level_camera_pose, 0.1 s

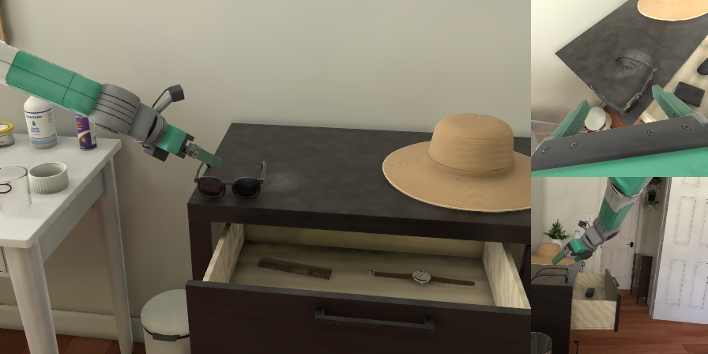R -145 518 1156, 56 63 54, 69 0 -72, 110. Base. Camera 1448, 0 44 90, 100 1 0
R464629539556563554569500428110 B500500500

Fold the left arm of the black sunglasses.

R464631539
